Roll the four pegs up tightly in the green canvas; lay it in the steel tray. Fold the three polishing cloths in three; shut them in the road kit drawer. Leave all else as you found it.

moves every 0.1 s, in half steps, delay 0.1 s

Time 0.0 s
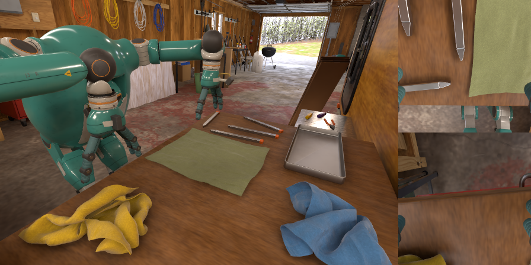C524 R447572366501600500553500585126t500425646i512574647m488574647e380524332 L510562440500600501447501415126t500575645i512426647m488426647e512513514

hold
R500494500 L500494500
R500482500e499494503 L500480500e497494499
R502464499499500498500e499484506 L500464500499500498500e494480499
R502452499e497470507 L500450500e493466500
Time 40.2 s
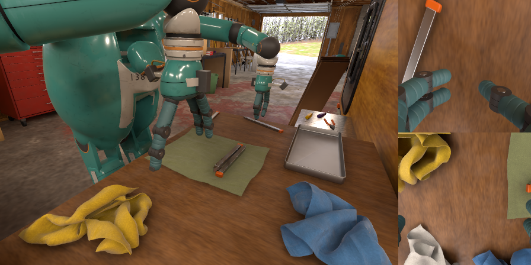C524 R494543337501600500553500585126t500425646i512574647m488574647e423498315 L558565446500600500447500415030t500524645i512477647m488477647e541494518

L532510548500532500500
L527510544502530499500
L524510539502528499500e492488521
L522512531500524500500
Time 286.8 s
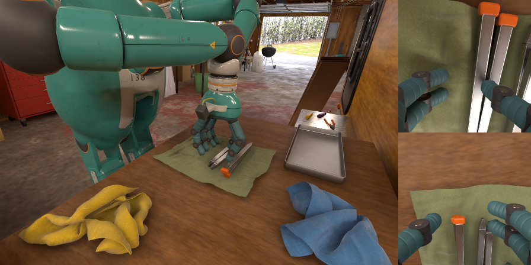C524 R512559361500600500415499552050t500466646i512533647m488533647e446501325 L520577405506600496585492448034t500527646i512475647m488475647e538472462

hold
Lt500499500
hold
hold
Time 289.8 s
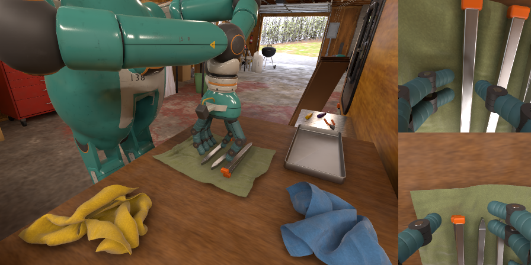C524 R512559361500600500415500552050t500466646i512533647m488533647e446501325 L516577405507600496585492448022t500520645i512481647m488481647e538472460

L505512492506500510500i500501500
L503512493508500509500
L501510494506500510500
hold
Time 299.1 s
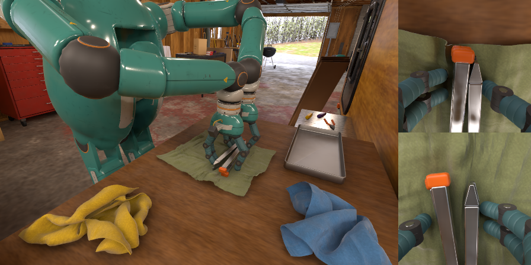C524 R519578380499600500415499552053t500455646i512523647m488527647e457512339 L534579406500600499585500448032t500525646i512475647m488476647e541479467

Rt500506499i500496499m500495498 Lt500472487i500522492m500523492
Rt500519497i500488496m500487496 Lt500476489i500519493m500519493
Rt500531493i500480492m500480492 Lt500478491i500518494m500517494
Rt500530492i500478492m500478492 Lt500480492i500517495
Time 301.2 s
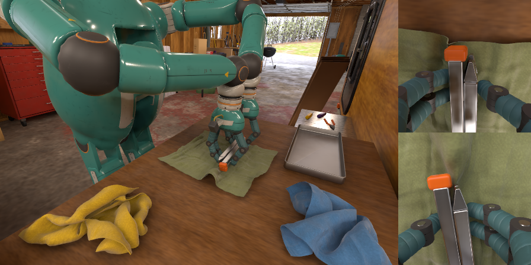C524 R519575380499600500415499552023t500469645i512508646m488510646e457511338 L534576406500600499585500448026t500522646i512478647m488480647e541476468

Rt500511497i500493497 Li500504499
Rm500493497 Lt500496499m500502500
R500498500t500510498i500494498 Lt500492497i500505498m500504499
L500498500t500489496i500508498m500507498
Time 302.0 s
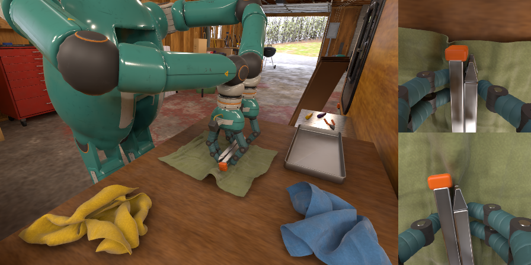C524 R519574380499600500415499552024t500469645i512509646m488510646e457510338 L534575406500600499585500448023t500521646i512480647m488481646e541476468

R494492494m500494498 L497492492
R496492493t500502500i500504500m500504500 L498492489t500488496
R496494493t500513500i500513500m500511500 L499494491m500509497
R497496495t500515500i500514500m500512500 L499496494
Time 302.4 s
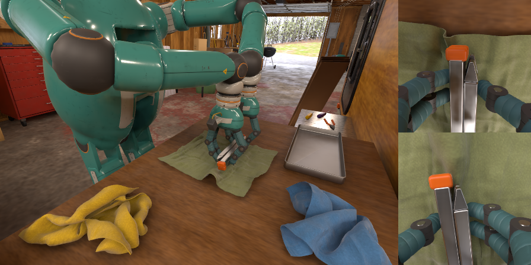C524 R518573379500600500415500552025t500469645i512510646m488511646e456510336 L534574404500600499585500448023t500520646i512480647m488481647e541476467

R498498497t500515499i500511500m500508500 L498498497t500500501i500501500m500501500
Rt500503500i500502500m500502500 Lt500508503m500495502
Rt500498500i500498500m500499500
Rt500496500m500498500 Lm500497502
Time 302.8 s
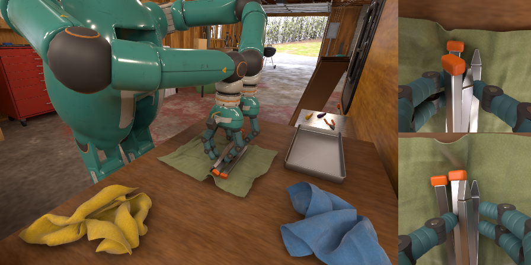C524 R518572378500600500415499552022t500484645i512523646m488521646e456509336 L533573403500600499585500448012t500515644i512486645m488485646e541476466

Ri500498500 Lm500499501
Lt500499500m500501500
hold
Rt500495500i500503500m500504500 Lt500502499i500497500m500498499
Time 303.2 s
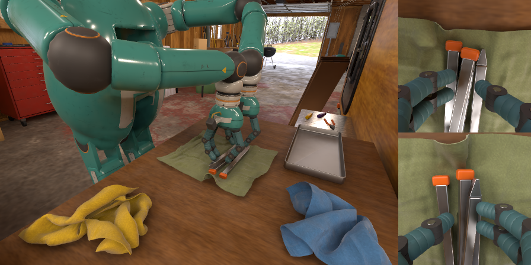C524 R518572378499600500415499552023t500480645i512520646m488520646e456509336 L533573403500600499585500448021t500520646i512482646m488481648e541476466

R498500501t500492500i500507500m500507500 L498500501499502498500t500509499i500491500m500492499
R495500503499502498500 Lt500509500i500491500
R493502504498504497500i500504500 L497502502499504498500m500494500
R493504504498506497500 L495502503498506497500
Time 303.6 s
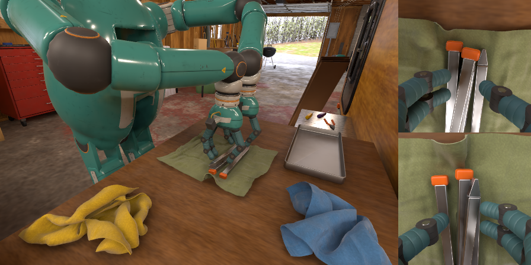C524 R517572378500600500415500553035t500473645i512525646m488525646e455510336 L533573403501600499585499447033t500526645i512476646m488476646e541475466

R492502503498506497500 L496504505497506495500
R492502503497506495500 L496504505499506494500
R495504503497506495500 L497504502500506496500
R497504502497506495500 L496504500498506497500
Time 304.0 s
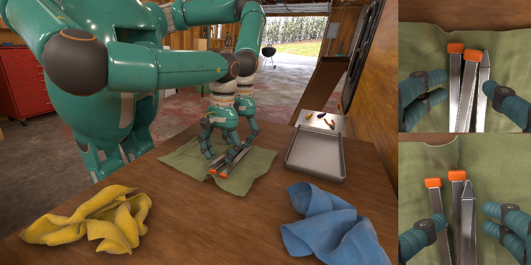C524 R515573379503600498418504556038t500472645i512527646m488527646e454510335 L532574404504600497583495444038t500528646i512473646m488474647e541475467

R497506502497504495500 L497506502496504493500
R497508502496502493500 L498506501495502492500
R497508502495500492500 L498508501495500492500
R498508501494500490500 L498510501495500492500
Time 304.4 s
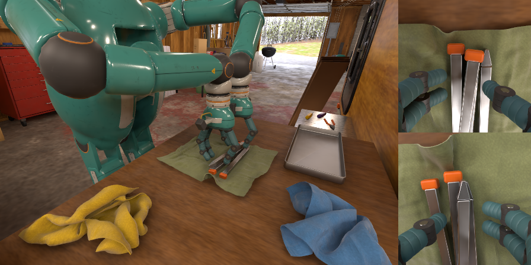C524 R515574379507600495420509559038t500472645i512527646m488527646e453511334 L532575404508599495580490441038t500528646i512473646m488474647e541474467

R500508500495500492500 L498508501496500493500
R498508501496500493500 L500506500496500493500
hold
hold
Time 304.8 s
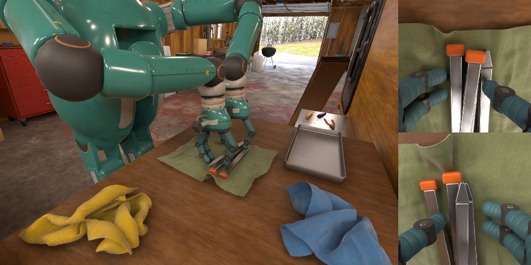C524 R515576379514599491420516558038t500472645i512527646m488527646e452512334 L532577404514599491580483442038t500528646i512473646m488474647e540474466

L500500500
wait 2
R502500499 L502500499
R503500498 L503500498
R506500499 L505500497
R508500497 L507500496
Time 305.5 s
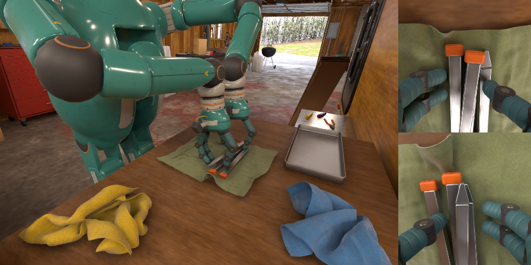C524 R515576379514599491421517558038t500472645i512527646m488527646e452512334 L532577404515599491580483442038t500528646i512473646m488474647e540474466

R508500495 L507502496
R507500496 L507502496
R505500497 L507500496
R505500497 L507500496i500501500
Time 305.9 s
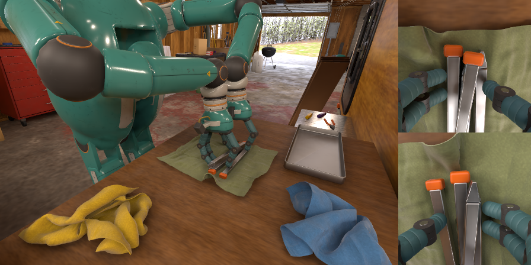C524 R516576378514599491421517558038t500472645i512527646m488527646e452512334 L533577403514599491580483442038t500528646i512473646m488473647e540475466

hold
hold
hold
hold
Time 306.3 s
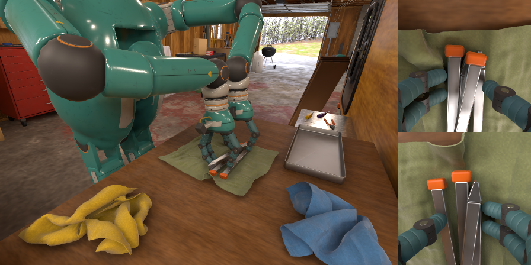C524 R517576378514599491421517558038t500472645i512527646m488527646e453512334 L534577403514599491580483442038t500528646i512473646m488473647e540475466

L500498500502502503500t500498500i500501500m500501500
L502494499506504506500t500493498i500505499m500505499
L503492498507506507500t500497500i500502500m500502500
L503492498506508510500t500492498i500506499m500506499
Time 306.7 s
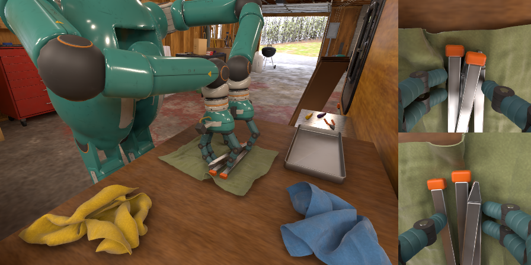C524 R517576378514599491421517558038t500472645i512527646m488527646e453512334 L534577403512599493579486440035t500526645i512474646m488474646e540475466

L503494498506508510500t500485495i500512497m500513497
L503498498506506510500t500475489i500520493m500520493
L503500498505506508500t500503502i500499501m500499501
L505502497504508507500t500512505i500493503
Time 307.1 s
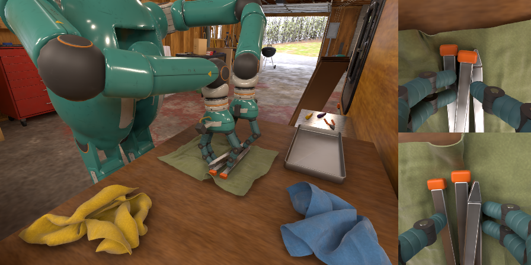C524 R517576378514599491421517558038t500472645i512527646m488527646e453512334 L535576402505600496577494436014t500514642i512483644m488483645e540476466

L505504497503506505500t500517507i500490504m500491504
L503504498502504503500t500511505i500496502m500496502
Lt500502501m500499500
L500500500t500498499i500501500m500501500
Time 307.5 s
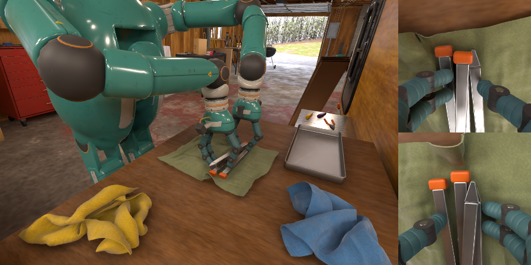C524 R517576378514599491421517558038t500472645i512527646m488527646e453512334 L535576402500600499574499433026t500522646i512480646m488480647e541478465

hold
hold
Lt500495500i500505500m500505500
Lt500495500i500505500m500506500
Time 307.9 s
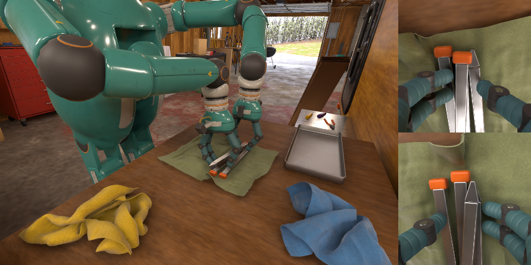C524 R517576378514599491421517558038t500472645i512527646m488527646e453512334 L536576402500600499573500432024t500522645i512480647m488480647e541478465

Lt500495500i500505500m500506500
Lt500495500i500506500m500505500
Lt500497499i500503499m500503499
Lt500489496i500509497m500509497
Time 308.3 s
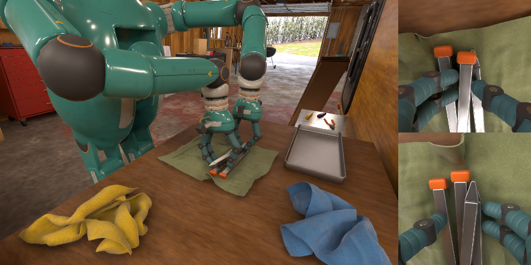C524 R517576378514599491421517558038t500472645i512527646m488527646e453512334 L536576402500600499573500432012t500515646i512486647m488486647e541478465

Lt500482491i500513494m500515493
Lt500482491i500514494
Lt500483493m500515494
Lt500484493i500513495m500514494
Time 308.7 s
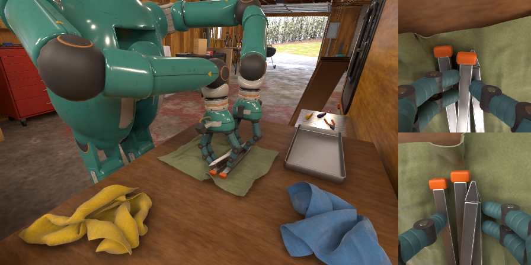C524 R517576378514599491421517558038t500472645i512527646m488527646e453512334 L536576402500600499573499432009t500513644i512488646m488488646e541478465

hold
hold
L500496500
L500494500t500485493i500512495
L500494500m500513495e498490497
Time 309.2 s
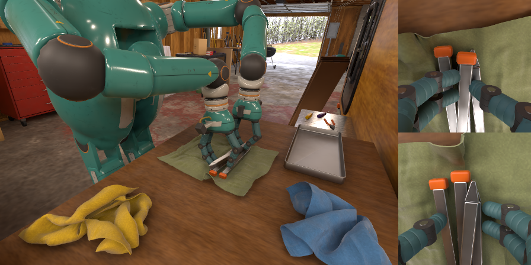C524 R517576378514599491421517558038t500472645i512527646m488527646e453512334 L536576402500600499573500432009t500513645i512488646m488488646e541478465

L498494501t500486494
L497496502500498500500
L497500507500494500500i500511496
L494500509500492500500
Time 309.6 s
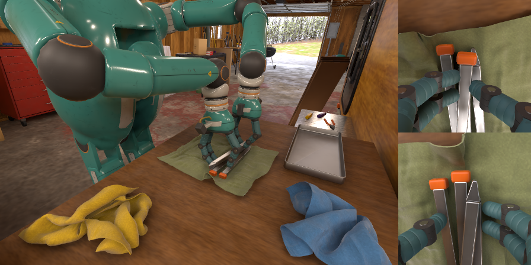C524 R517576378514599491421517558038t500472645i512527646m488527646e453512334 L535575402500600499574500433009t500513645i512488646m488488647e540476465

L492498510500490500500
L490500511500490500500
L490500511500490500500
L492500510500492500500
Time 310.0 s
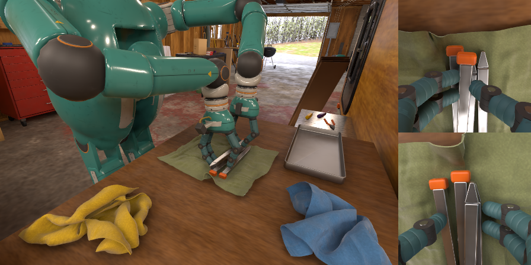C524 R517576378514599491421517558038t500472645i512527646m488527646e453512334 L534575404500600499578499438009t500513645i512488646m488488647e541475466

L495500508500494500500
Lt500487494i500510496m500512495
L498500501500498500500
L500502500
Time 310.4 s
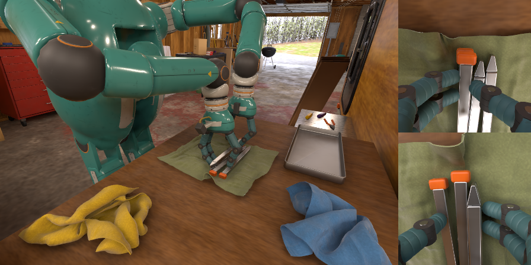C524 R517576378514599491421517558038t500472645i512527646m488527646e453512334 L532575406500600500581499442009t500513645i512488646m488488647e541475467

hold
L500502500
hold
hold
hold
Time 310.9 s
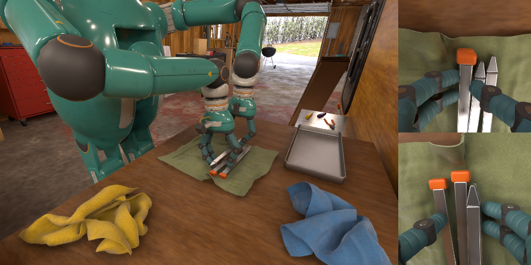C524 R517576378514599491421517558038t500472645i512527646m488527646e453512334 L532575406501600500581499442009t500513645i512488646m488488647e541475467

L500502500
L500504500t500490496i500508497m500509496
Lt500497499i500503499m500503499
Lt500501500i500499500m500499500
Lt500502500i500498500m500498500
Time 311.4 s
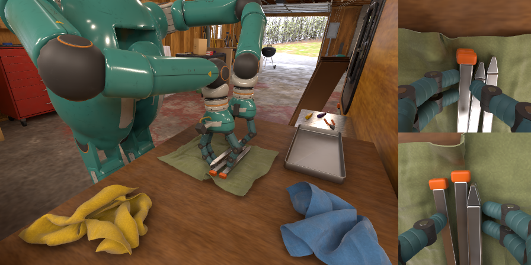C524 R517576378514599491421517558038t500472645i512527646m488527646e453512334 L532576406501600500581499442010t500514645i512487646m488487647e541475467

Lt500503500i500497500m500497500
Lt500504500i500496500m500496500
Lt500505500i500494500m500494500
Lt500504500
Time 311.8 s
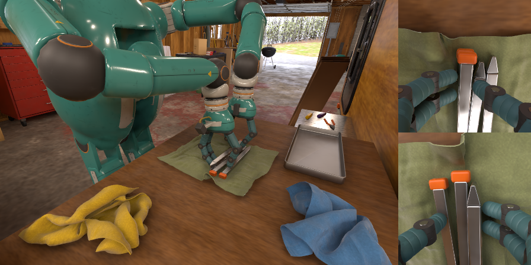C524 R517576378514599491421517558038t500472645i512527646m488527646e453512334 L532576406501600500581499442018t500518645i512483646m488483647e541475467

hold
hold
Lt500501500
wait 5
R497494502503500505500t500495500i500506500m500506500 L500490500t500504500i500496500m500496500
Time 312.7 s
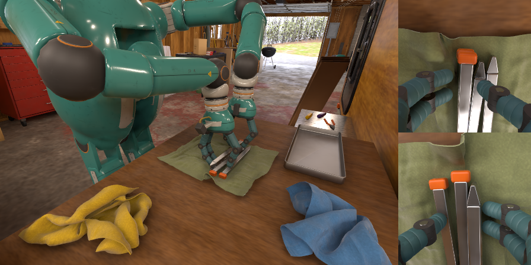C524 R517576378514599491421517558038t500472645i512527646m488527646e453512334 L532576406501600500581499442026t500522645i512479646m488479647e541475467

R495488503506498510500 L501482502
R493486504507498512500 L502478503i500496500
R493488504507500512500t500498500i500502500 L501482506501500502500t500503500i500496500m500496500
R496494509505498508500 L504490514502500503500t500503500i500496500
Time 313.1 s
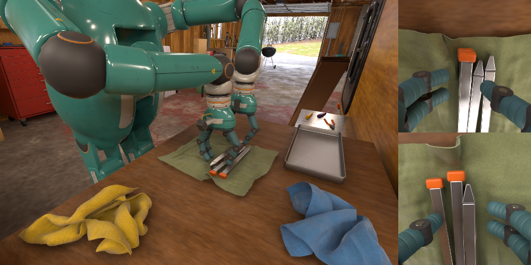C524 R516574379508600495419510558047t500468645i512532647m488532647e453511334 L532573406501600500581499442033t500526645i512476646m488476647e541473468

R501500513503498505500 L507498522504500507500m500497500
R506500517502498503500 L506504532507498512500i500499500
R511500521 L508504540509498515500
R513500525501500502500 L507506542511498517500
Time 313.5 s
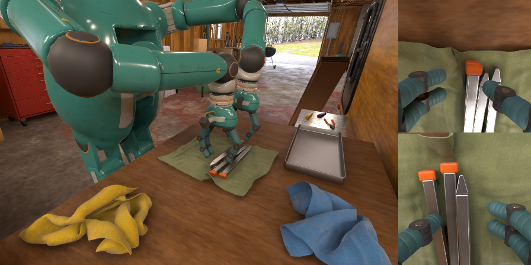C524 R516573381504600498418504557049t500467645i512532647m488532646e455511336 L533572411495600503582505443039t500528645i512472647m488473647e542473472

R514500527502500503500 L506506541511496517500
R513502525 L505506530508498514500
R510502520 L502508522506498510500
R507502515501498502500 L502508511
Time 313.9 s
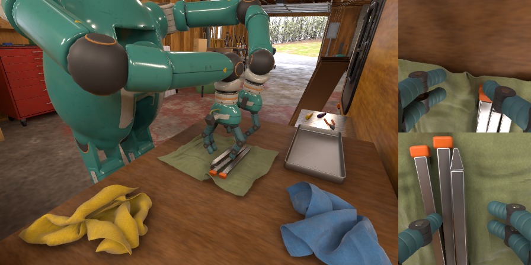C524 R519574387502600499418502557049t500467645i512532647m488532646e459511341 L534573420482598510581520445039t500528645i512472647m488472647e543476477

R506502513 L502510503502500499500
R505504511 L500512500
R504504510 L499512498
R504504507501500502500 L499510498
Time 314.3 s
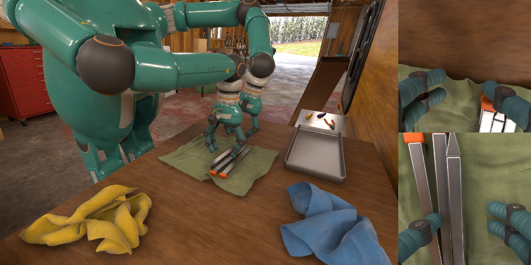C524 R520574390501600499417501556049t500467645i512532647m488532646e461512343 L534575421482598511581521446039t500528645i512472647m488472647e544478477

L500508500
R501502502 L500504500
hold
hold
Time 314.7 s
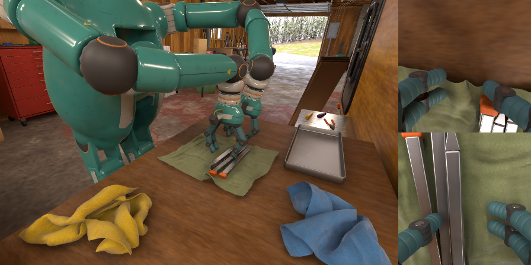C524 R521575391500600500417500556049t500467645i512532647m488532646e462512344 L534577421482598511581521446039t500528645i512472647m488472647e544479477

hold
L499500498
R498502501 L498500497
L498500497
R498502501 L497500495
R500502500 L496500493
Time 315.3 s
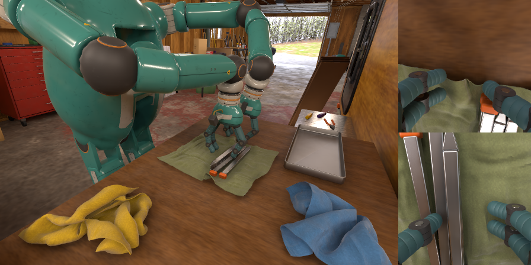C524 R520575391500600500417500556049t500467645i512532647m488532646e462512344 L534577420482598511581521446039t500528645i512472647m488472647e544479476

R502502499 L496500493
L496500493
R503500498 L495500492
R503500498 L496500493
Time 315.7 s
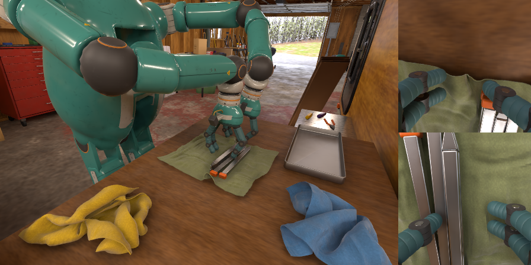C524 R521575391500600500417500556049t500467645i512532647m488532646e462512344 L533577419482598511581521446039t500528645i512472647m488472647e543479475

R503500498 L497500495
Rt500499501
hold
Lt500501500
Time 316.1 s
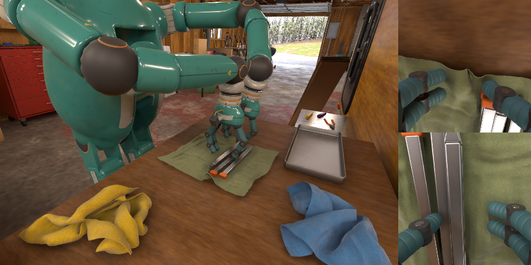C524 R521575391500600500417500556049t500467645i512532647m488532646e462512345 L532577418482598511581521446039t500528645i512472647m488472647e543480474

hold
hold
R502502496 L502498503
R506504494 L504498507
R507504493t500499500 L505496508
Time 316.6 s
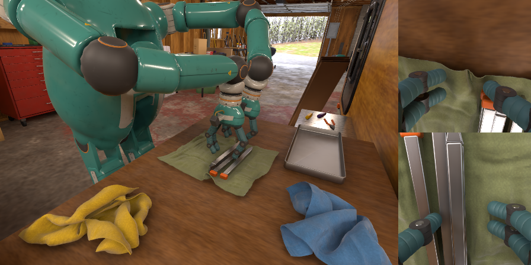C524 R521575390500600500417500556049t500466646i512532647m488533646e462512345 L533576418482598511581521446040t500529645i512472647m488472647e543479474

R509504492 L505494508
R510502494 L506490506
R508502495t500500499 L508490505
R507500496 L509490506
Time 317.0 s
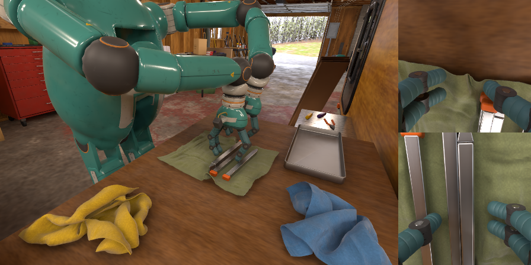C524 R523576389500600500417500556050t500466646i512532647m488533646e463512345 L534575420482598511581521446040t500529645i512472647m488472647e543478476

R505500497 L509488506
R503492498 L510486505
R502486499 L510488505
R500482500 L509490506
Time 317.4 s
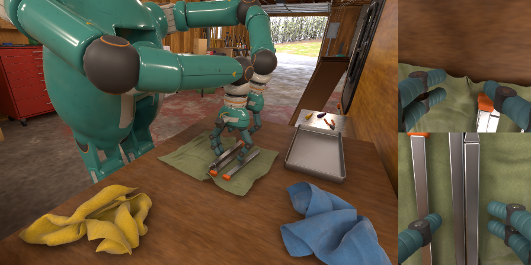C524 R524576388500600500417500556049t500466645i512532647m488533646e463512345 L536572421482598511581521446040t500529645i512472647m488472647e544477478

R500484500t500503500i500496500m500496500 L508490505
R505490497t500511500i500488500m500488500
R510498494t500511500i500488500m500488500 L503496501
R516504492t500511500i500489500m500489500 L503498501
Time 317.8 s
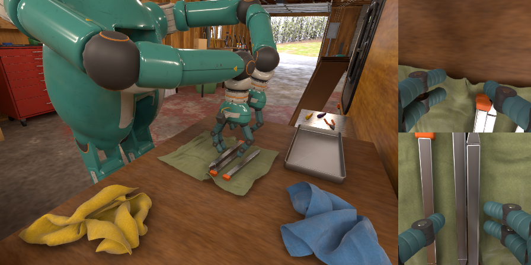C524 R525572388500600500417500556042t500470645i512528647m488528647e463510345 L537570422482598511581521446040t500529645i512472647m488472647e544476479

R523504488t500503499i500497499m500497499
R527506486t500512496i500490497m500490497 L503500501
R527508486t500520492i500484494m500484494
R523506488t500514495i500489497m500489497
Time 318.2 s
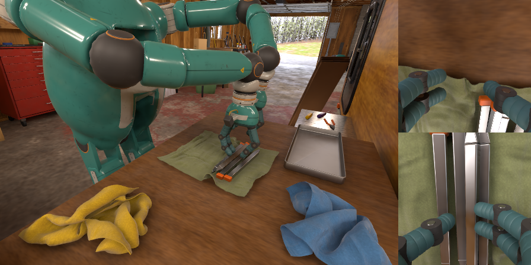C524 R530573385500600500418500557015t500484643i512516645m488516645e465510347 L538570422482598511581521446040t500529645i512472647m488472647e544476479

R518502491t500508498i500492498m500493498 L500498500
R508502495t500487506i500509504m500509504
hold
Rt500489505
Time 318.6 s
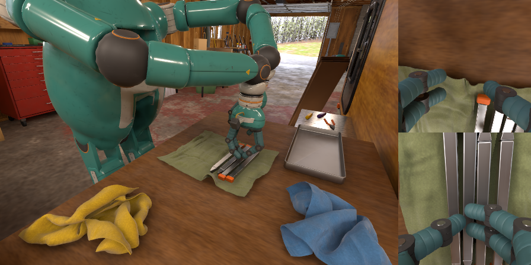C524 R533574383500600500417500556005t500489642i512511644m488511644e467510349 L538570422482598511581521446040t500529645i512472647m488472647e544476480

hold
R500500500501502502500i500502501m500502501
R498500501503502505500
R495498503506502510500
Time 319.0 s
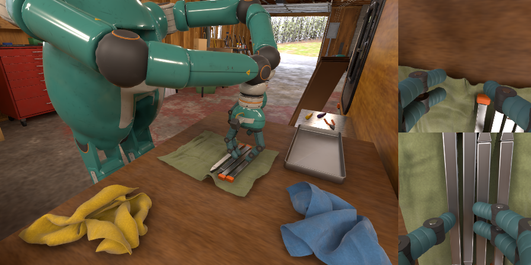C524 R533574383499600501418499557018t500482646i512517646m488517646e467510349 L538570422482598511581521446040t500529645i512472647m488472647e544476480

R492496505509502515500
R492498505511502517500
R493498507511502517500
R493498504508502516500
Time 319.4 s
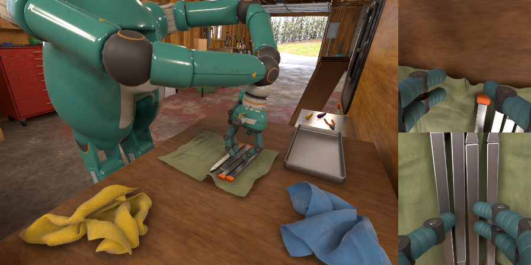C524 R531574385488599508420486558019t500482646i512517647m488517647e468510352 L538570422482598511581521446040t500529645i512472647m488472647e544476480

R495500503505500511500
R497502502
R497504502501500502500
R498508501
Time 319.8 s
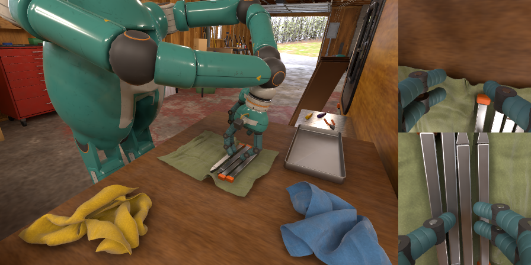C524 R530574385481598511421478557019t500482646i512517647m488517647e470510355 L538570422482598511581521446040t500529645i512472647m488472647e544476480

hold
R502506499t500499500
R503506498
R503506498
